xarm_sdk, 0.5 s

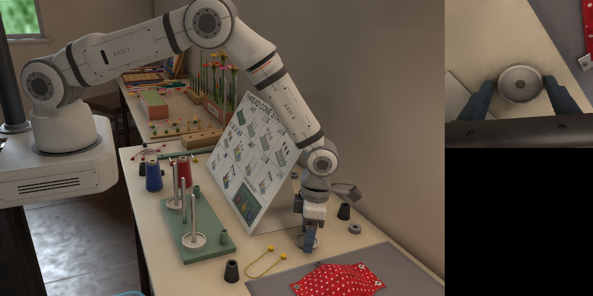R 592 -312 17, -3 1 -100, -50 -86 0, 68. Base. Camera 156 -894 576, 31 86 -41, 94 -34 1
arm.set_servo_cartesian([591.9, -312.1, 16.9, 179.9, 1.7, -30.2])
arm.set_gripper_position(527)
base.move(0.0, 0.0, 0.0)

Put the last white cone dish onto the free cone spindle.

arm.set_servo_cartesian([593.8, -312.8, 16.8, 179.8, 21.2, -30.2])
base.move(0.1, 0.0, 0.0)
